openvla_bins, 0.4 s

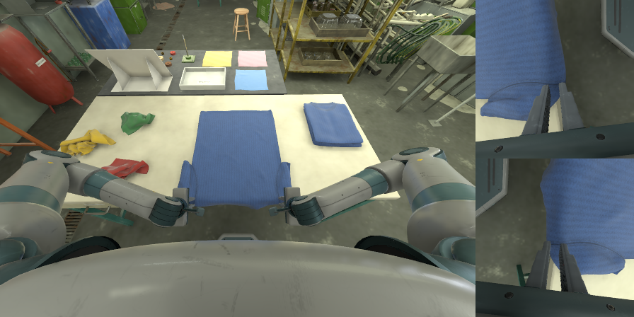R 199 193 715, 0 17 99, -1 -99 17, 16. L -208 196 712, -1 17 99, 1 99 -17, 16. Base. Head 0 58. Camera 1559, 0 -53 -85

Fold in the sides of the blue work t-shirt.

128 129 128 126 128 128 60 129 128 128 128 128 128 60 128 128 128 128 128
